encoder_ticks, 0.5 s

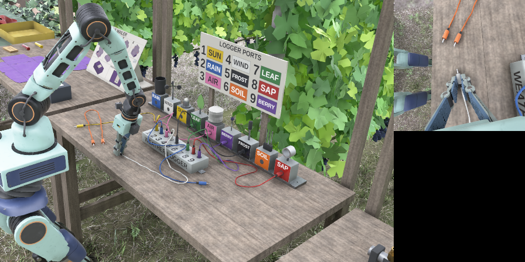R joints 44 34 33 130 0 30 -117, 364 0 24, -7 33 -94, 98 21 1, 11. Torso joints 367. Base. Camera -453 -1362 922, 60 66 -45, 76 -65 5
2552,2430,2428,3523,2053,2391,719,11,367,0,0,2048

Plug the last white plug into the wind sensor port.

2572,2350,2456,3507,2102,2477,760,0,367,0,0,2048
